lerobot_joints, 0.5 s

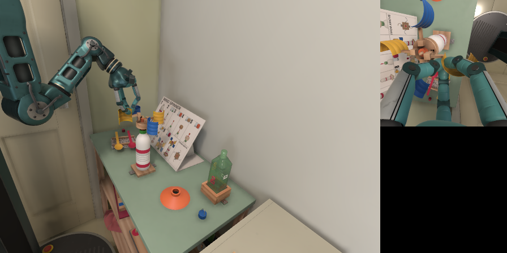R joints -43 -5 137 -43 -95 -149, 356 105 309, 20 -15 -97, -96 15 -22, 0, tips 0 -6 151, 8 4 152, -5 3 151. Torso joints 836. Base. Camera 306 -601 587, 37 82 -43, 93 -36 11
{"j1.pos": -42.8, "j2.pos": -5.2, "j3.pos": 137.3, "j4.pos": -43.0, "j5.pos": -95.3, "j6.pos": -149.2, "grip.pos": 0, "thumb_x.pos": 0.0, "thumb_y.pos": -5.6, "thumb_z.pos": 151.0, "index_x.pos": 7.7, "index_y.pos": 4.5, "index_z.pos": 152.1, "middle_x.pos": -5.2, "middle_y.pos": 3.0, "middle_z.pos": 150.8, "t1.pos": 836.4, "forward.pos": 0.0, "left.pos": 0.0, "turn_left.pos": 0.0}

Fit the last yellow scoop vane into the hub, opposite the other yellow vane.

{"j1.pos": -41.7, "j2.pos": -3.5, "j3.pos": 135.6, "j4.pos": -42.0, "j5.pos": -96.7, "j6.pos": -150.2, "grip.pos": 10, "thumb_x.pos": 3.0, "thumb_y.pos": 10.5, "thumb_z.pos": 140.3, "index_x.pos": -20.3, "index_y.pos": -14.5, "index_z.pos": 126.1, "middle_x.pos": 12.8, "middle_y.pos": 0.0, "middle_z.pos": 139.8, "t1.pos": 836.4, "forward.pos": 0.0, "left.pos": 0.0, "turn_left.pos": 0.0}
